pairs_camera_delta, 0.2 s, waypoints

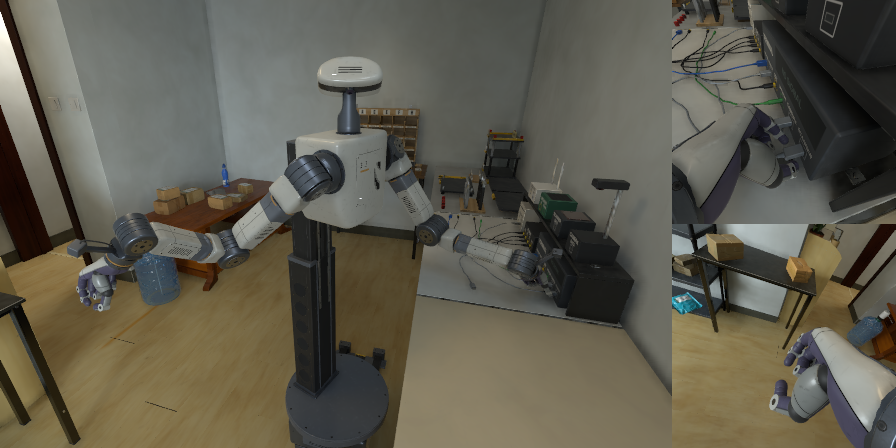R -558 196 774, -15 98 9, -88 -18 44, 11, tips 17 28 106, 17 66 108, 7 43 74, -10 40 66, -21 39 59. L 747 233 1186, 59 79 15, -27 37 -89, 15, tips 15 -25 124, 15 -68 125, 7 -43 73, -10 -40 65, -22 -40 58. Base. Camera 719, -1 -92 -39

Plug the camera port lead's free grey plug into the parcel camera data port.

R: rotation rx=+0.1 ry=+0.1 rz=+0.1 grip=+1 thumb thumb_x=+0 thumb_y=+0 thumb_z=+0 index index_x=+0 index_y=+0 index_z=+0 middle middle_x=+0 middle_y=+0 middle_z=+0 ring ring_x=+0 ring_y=+0 ring_z=+0 little little_x=+0 little_y=+0 little_z=+0 | L: position x=-1 y=-3 z=-1 rotation rx=+0.0 ry=+0.0 rz=-0.2 grip=-1 thumb thumb_x=+0 thumb_y=+0 thumb_z=+0 index index_x=+0 index_y=+0 index_z=+0 middle middle_x=+0 middle_y=+0 middle_z=+0 ring ring_x=+0 ring_y=+0 ring_z=+0 little little_x=+0 little_y=+0 little_z=+0 | base forward=+0 left=+0 turn_left=+0.0
